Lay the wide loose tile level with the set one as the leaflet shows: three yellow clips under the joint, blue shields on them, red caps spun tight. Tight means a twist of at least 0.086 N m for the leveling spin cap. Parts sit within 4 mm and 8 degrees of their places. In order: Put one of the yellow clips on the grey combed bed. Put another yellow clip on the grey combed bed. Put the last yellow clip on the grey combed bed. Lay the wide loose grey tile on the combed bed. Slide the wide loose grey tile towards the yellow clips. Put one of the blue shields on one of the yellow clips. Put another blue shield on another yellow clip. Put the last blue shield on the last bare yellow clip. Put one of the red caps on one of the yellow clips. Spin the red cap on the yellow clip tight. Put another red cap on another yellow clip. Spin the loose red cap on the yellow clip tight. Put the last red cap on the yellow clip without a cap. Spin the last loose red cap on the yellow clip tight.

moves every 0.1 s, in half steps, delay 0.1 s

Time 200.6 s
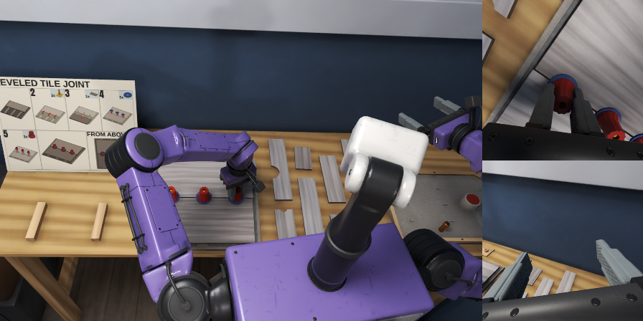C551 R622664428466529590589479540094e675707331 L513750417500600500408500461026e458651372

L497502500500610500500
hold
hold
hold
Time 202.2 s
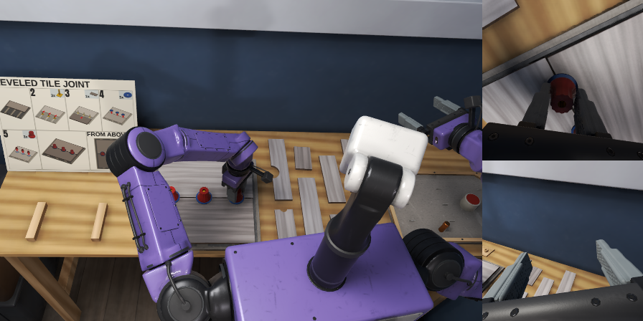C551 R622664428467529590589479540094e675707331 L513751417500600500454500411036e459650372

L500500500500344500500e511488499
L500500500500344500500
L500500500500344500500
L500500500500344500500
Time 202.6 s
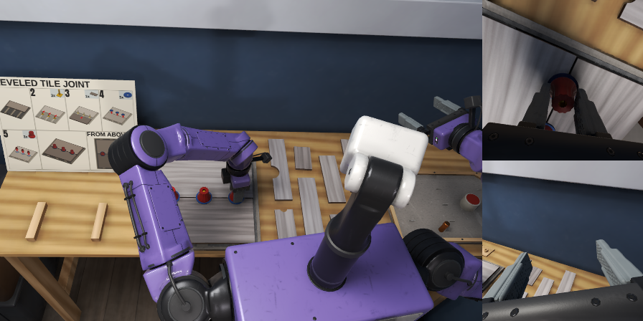C551 R622664428467529590589479540094e675707331 L513751417500600500534500406036e460648372

L498500499500344500500e515484497
L498500499500344500500
L500500500500344500500
L500498500500344500500
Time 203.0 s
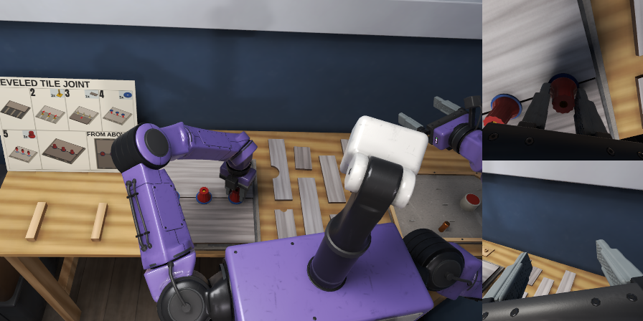C551 R622664428467529590589479540094e675707331 L513751417500600500592500462036e462646371

L500498500500344500500
L500500500500344500500e525480498
L500500500499344502500
L500500500499342502500
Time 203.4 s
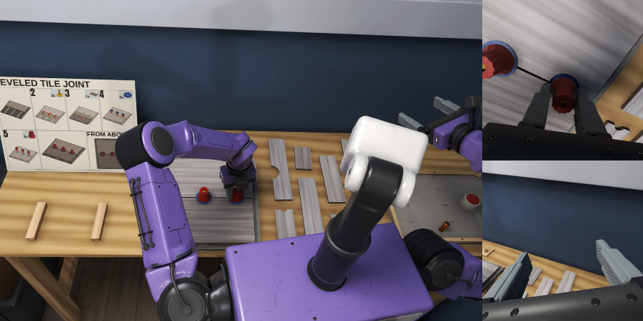C551 R622664428467529590589479540094e675707331 L513751417500600500591499542036e465644371

L500500500499342502500
L500500500500344500500e534478495
L500500500500344500500
L498500499500344500500
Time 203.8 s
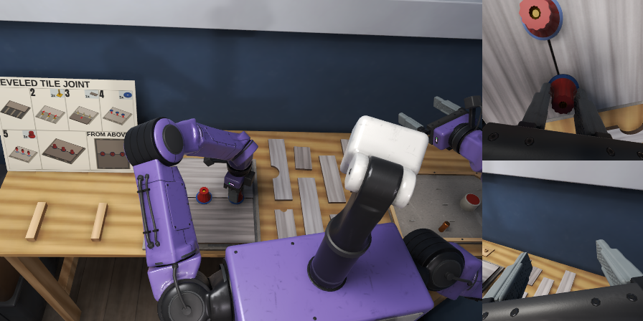C551 R622664428467529590589479540094e675707331 L513751417500600500530500596036e470641371

L498498499500344500500
L500500500500352500495
L500500500500392500500
L500500500500438500488
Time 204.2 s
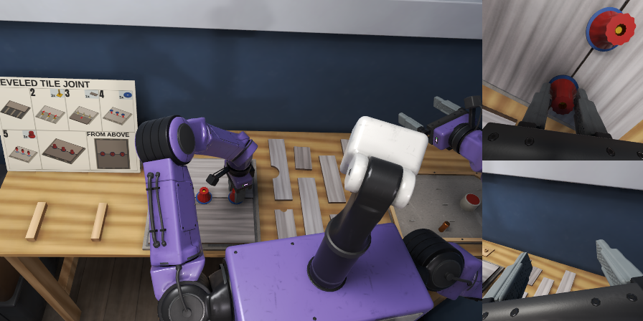C551 R622664428467529590589479540094e675707331 L513751417500600500450500587036e475637369

L500498500500478500500
L500502500500506500500
L500502500500550500500e492504503
L500502500500594500496
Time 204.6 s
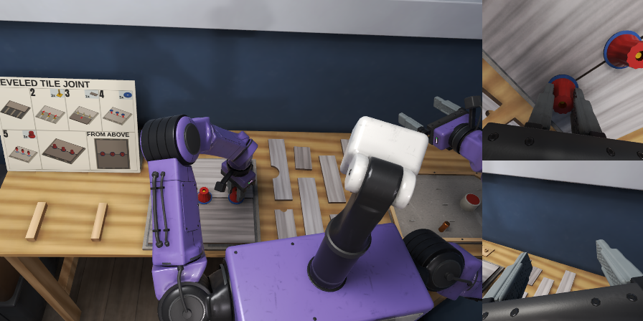C551 R622664428466529590589479540094e675707331 L513750417500600500430500571027e477636369

L500502500500630500500
L498502499500646500500
L498502499500652500500
L498502499500654500500e465522504
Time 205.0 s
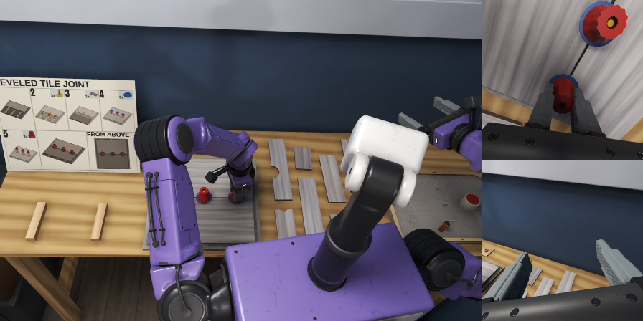C551 R622664428466529590589479540094e675707331 L513751417500600500478500598027e473638370

L498502499500654500500
L498502499500656500500
L498502499500656500500
L498502499498656499500e476520503
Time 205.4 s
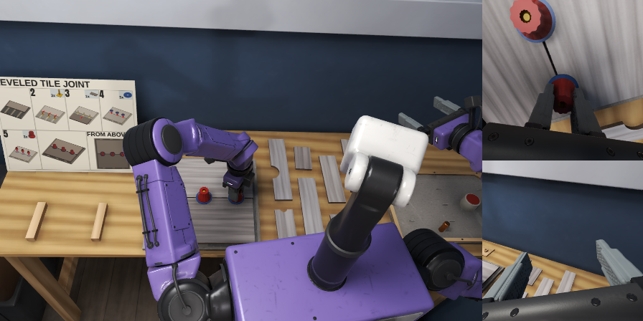C551 R622664428466529590589479540094e675707331 L513751417500600501556500583027e468642371

L498502499498654499500
L500502497500654500500
L500502497500654500500
L500502497500656500500
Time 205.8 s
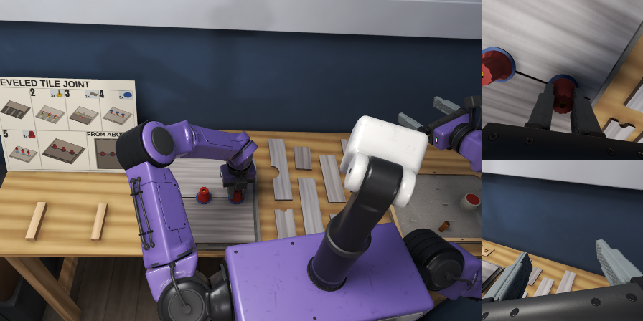C551 R622664428466529590589479540094e675707331 L513751418500600500599500515027e464645371

L498502499499656502500
L498502499499656502500e487514502
L498502499500656500500
L497502497500656500500
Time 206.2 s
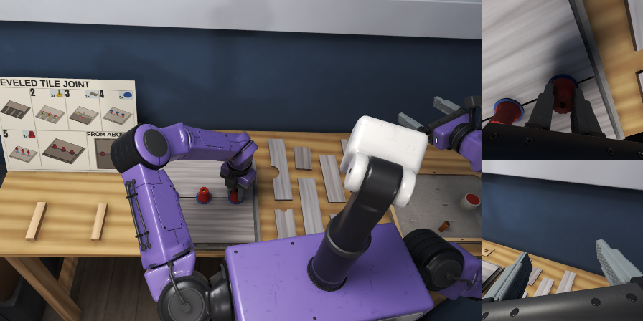C551 R622664428466529590589479540094e675707331 L513751417500600500578500437027e461647372

L497502497498654499500e492510501
L497502497499654502500
L497502500499654502500
L497502500499656502500
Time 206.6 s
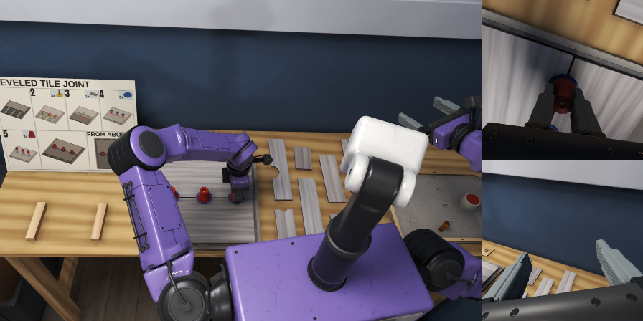C551 R622664428466529590589479540094e675707331 L513751417501600500507500400027e460649372

L497502500500656500500
L497502500500656500500
L497504500500654500500e496506502
L497504500500656500500
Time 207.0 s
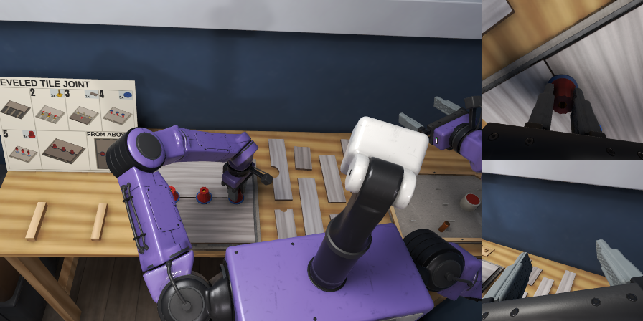C551 R622664428466529590589479540094e675707331 L513751417500600500431500427027e458651372

L497504500499656502500
L497504500499648502500
L497502500499610502500
hold
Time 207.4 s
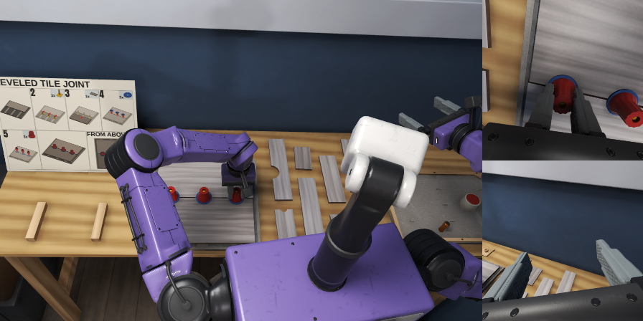C551 R622664428466529590589479540094e675707331 L513751417500600500400500501027e457652372

hold
hold
hold
L499502502500500500500
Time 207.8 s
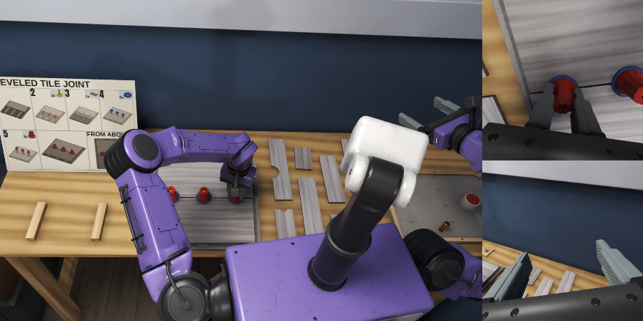C551 R622664428466529590589479540094e675707331 L513751417500600500404500529027e457652372

hold
hold
L499502502500454500515
L499502502500408500509e507494501
L499502502500366500500
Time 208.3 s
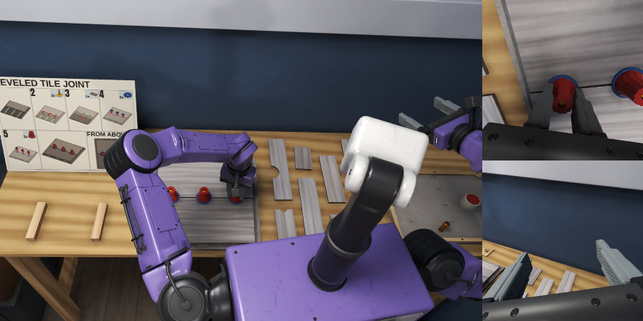C551 R622664428466529590589479540094e675707331 L513751417500600500402500521042e457652372

L500500500500350500500
L501498498500346500500
L501500498500346500500
L500500500500346500500e510490501
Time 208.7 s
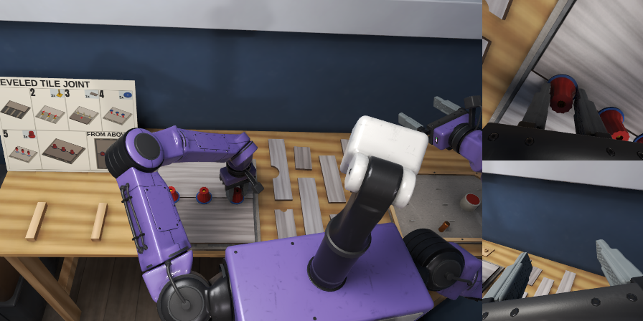C551 R622664428466529590589479540094e675707331 L513751417500600500416500446036e458651372

L500500500499346502500
L500500500500346500500
L500498500500346500500
L498500499500344500500e510488498
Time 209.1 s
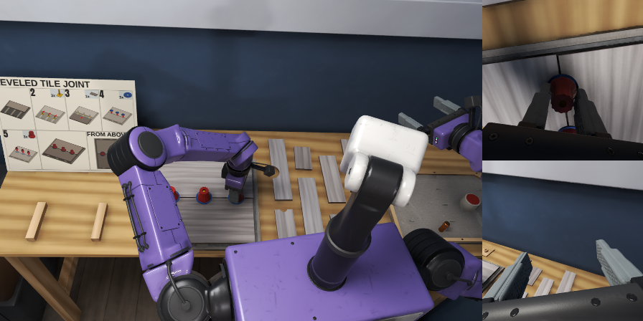C551 R622664428466529590589479540094e675707331 L513751417500600500481500402036e459650372

L498500499500344500500
L500500500500344500500
L500500500500346500500
L500500500500346500500
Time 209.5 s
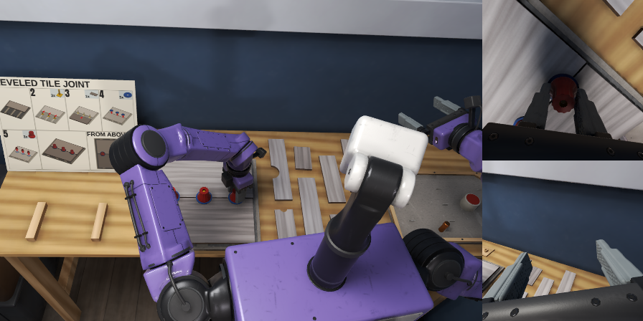C551 R622664428467529590589479540094e675707331 L513751417500600500560500420036e461648372

L500500500500346500500e517484499
L500500500500346500500
L500498500500344500500
L500500500499344502500
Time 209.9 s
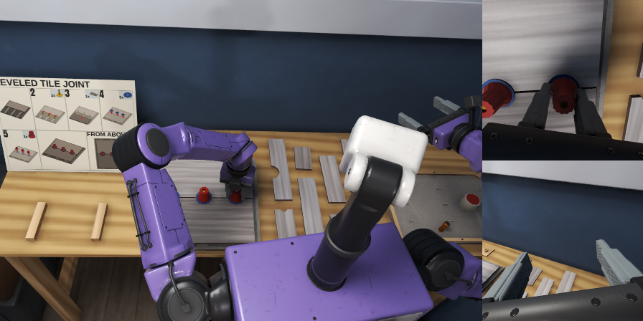C551 R622664428467529590589479540094e675707331 L513751417501600500599499489036e463646372

L500498500500344500500
L500500500499346502500e525480498
L498500499500346500500
L500500500500346500500
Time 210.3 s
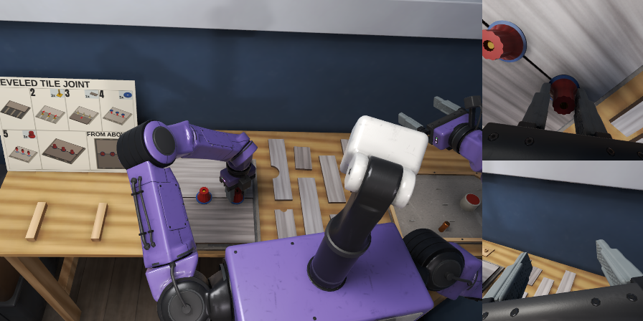C551 R622664428467529590589479540094e675707331 L513751417500600500576500565036e465644371

L500500500500346500500
L500500500500346500500e535478496
L500500500499344502500
L500498500499344502500
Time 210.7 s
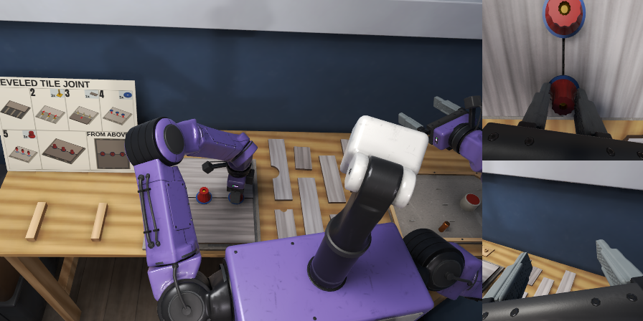C551 R622664428467529590589479540094e675707331 L513751417500600500504500600036e469641371

L500498500500352500495
L500498500500394500500
L498500499500440500493
L498500499500478500500
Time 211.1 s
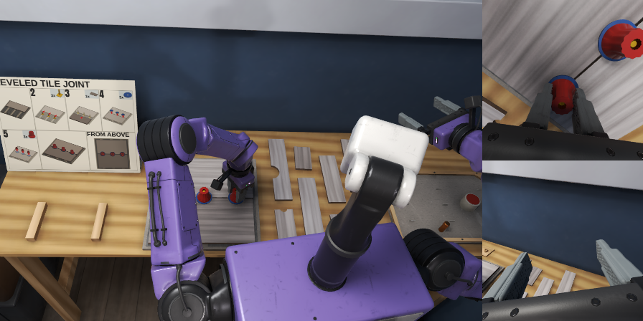C551 R622664428467529590589479540094e675707331 L513751417500600500437500578028e475638370

L497502500500504500500
L499502502500548500500
L500502500500594500496
L500502500500630500500e472518505
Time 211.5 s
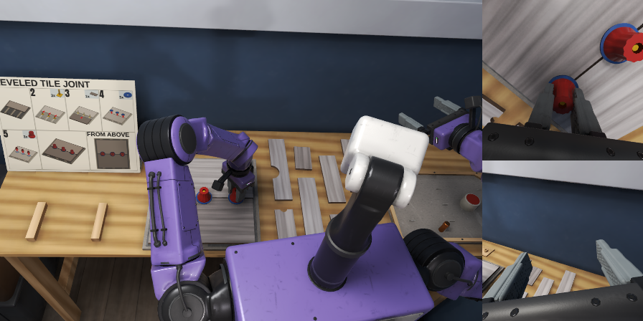C551 R622664428466529590589479540094e675707331 L513751417500600500441500581027e475638370

L500502500500648500500
L500502500500654500500
L500502500500656500492
L498502499500656500500
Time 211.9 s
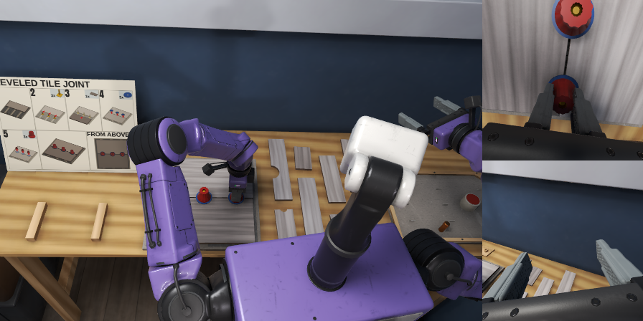C551 R622664428466529590589479540094e675707331 L513751417500600500513500599027e471640371

L498502499498656499500e473520503
L498502499498654499500
L500502497500648500500
L500502497500610500500
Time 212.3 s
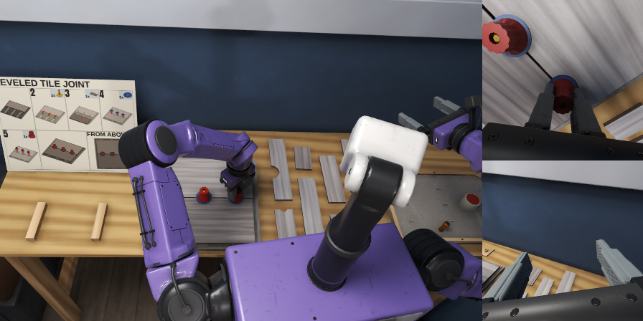C551 R622664428466529590589479540094e675707331 L513751418500600500582500558027e466644371

hold
hold
hold
hold
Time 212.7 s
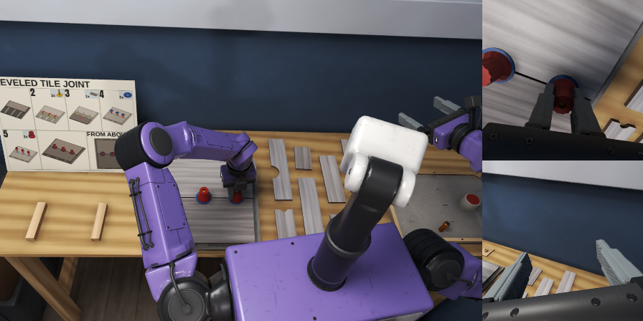C551 R622664428466529590589479540094e675707331 L513751418500600501597500524027e464645371

hold
L500502497499518502500
L500502497499534502500
L500502497499548502500
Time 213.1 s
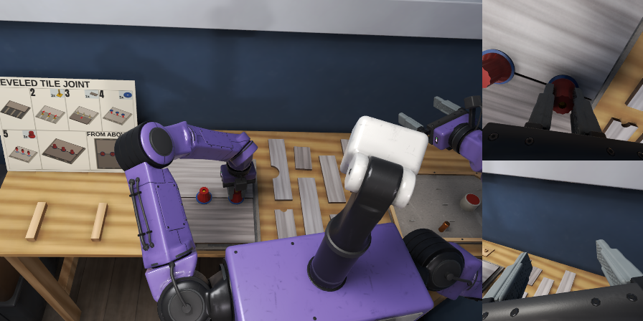C551 R622664428466529590589479540094e675707331 L513751418500600501598500520027e464645371

L500502497498554499500
L498502496498556499500
L498502496498556499500
L497502497500556500500
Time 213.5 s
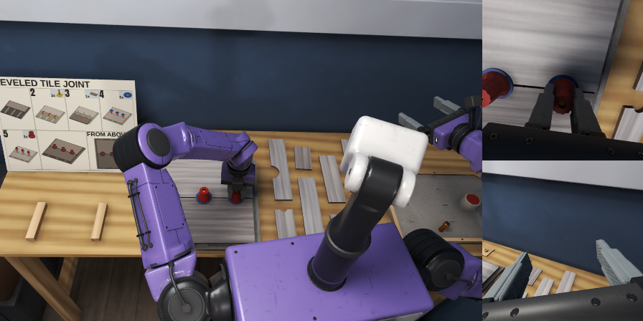C551 R622664428466529590589479540094e675707331 L513751418500600500600500492027e463646371

L497502497500556500500
L497502497500556500500
L497502497500556500500e502502501
L497502497500556500500
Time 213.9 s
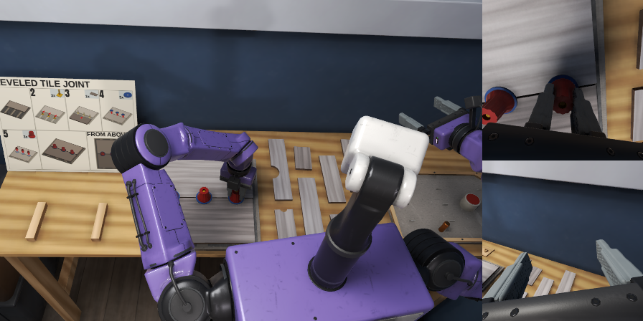C551 R622664428466529590589479540094e675707331 L513751418500600500593500463027e462647372

L497502497500556500500
L497502497500556500500
L497502497499556502500
L497502497499548502500
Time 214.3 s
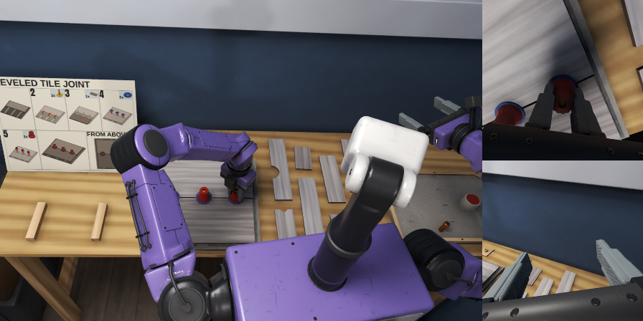C551 R622664428466529590589479540094e675707331 L513751417501600500578500438027e461648371

L497502500499536502504
L499502502500526500500
L500500500500496500500
hold
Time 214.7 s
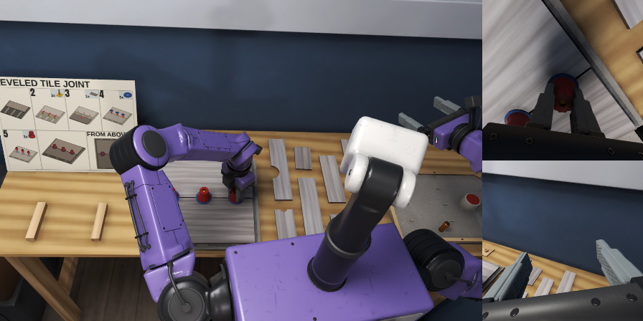C551 R622664428466529590589479540094e675707331 L513751417500600500565500424026e461648372

hold
hold
hold
L500500500500498500516
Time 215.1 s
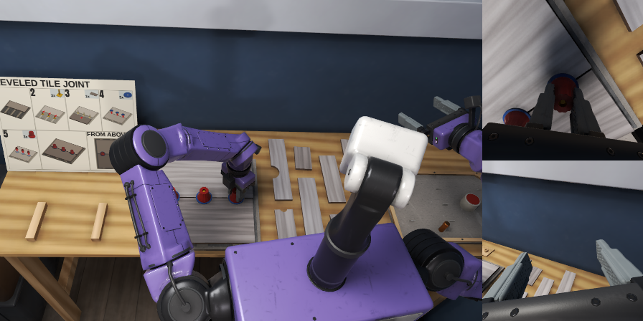C551 R622664428466529590589479540094e675707331 L513751417500600500569500428026e461648372

hold
hold
hold
L500494500
L503464503501498498500
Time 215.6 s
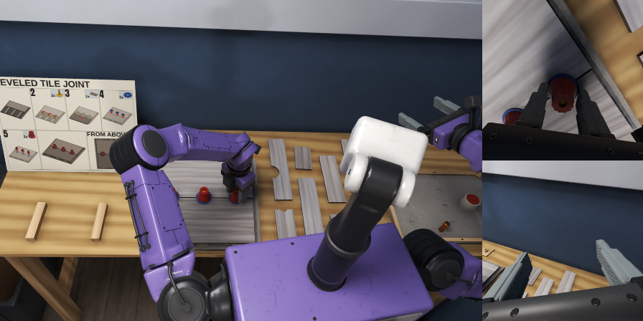C551 R622664428466529590589479540094e675707331 L513751417500600500569500428042e461648372

L506432508505498497500
L519414521515492489500
L531416535524486481500
L543424545531480476500
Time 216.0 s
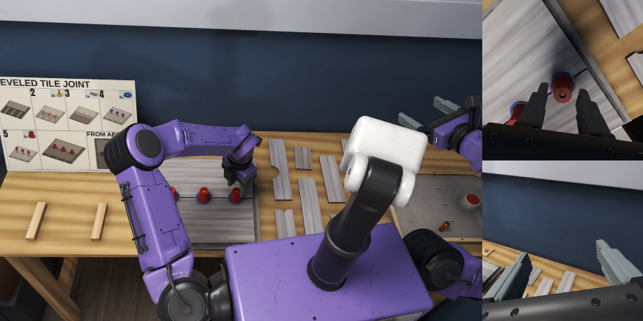C551 R622664428466529590589479540094e675707331 L514742419503600504571501430042e459645369

L547430553535478472500
L548432555536478470500e490476478
L550432556536478470500e494476479
L548432555538478472500e500476482
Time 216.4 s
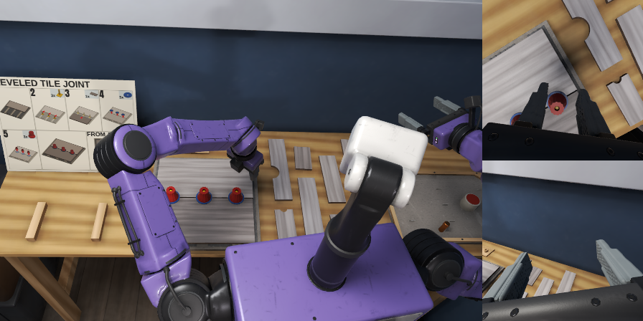C551 R622664428466529590589479540094e675707331 L521731427515596523579502438042e456641365

L548432555538478472500e503478484
L543436551536478473500
L537442545532480475500
L526460531
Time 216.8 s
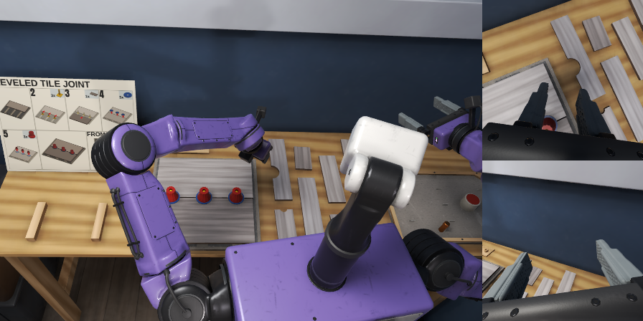C551 R622664428467529590589479540094e675707331 L528721435525587543586501449042e457637362

L515476516512494489500
hold
hold
L500500500
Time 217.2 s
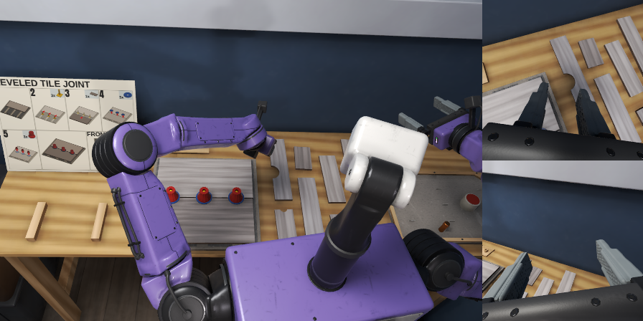C551 R622664428466529590589479540094e675707331 L531717438528582550588499452042e458636361

hold
hold
hold
hold
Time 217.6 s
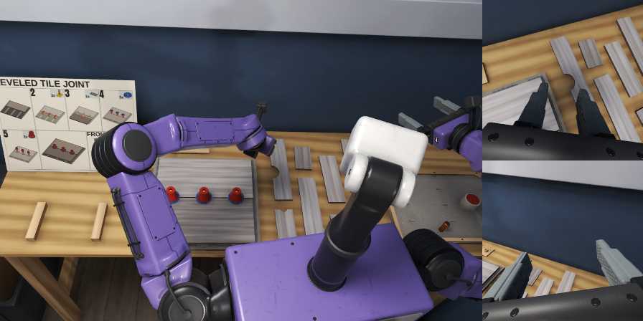C551 R622664428466529590589479540094e675707331 L531717438528582550588499452042e458636361

hold
hold
hold
hold
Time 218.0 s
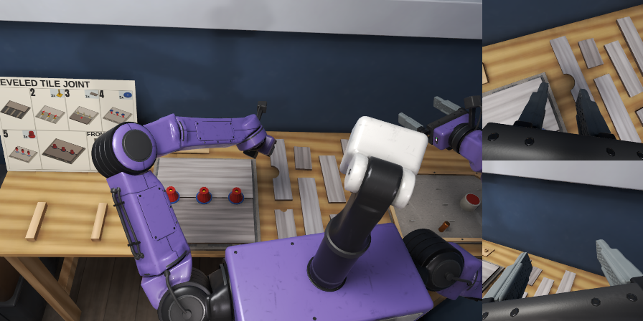C551 R622664428467529590589479540094e675707331 L531717438528582550588499452042e458636361

done
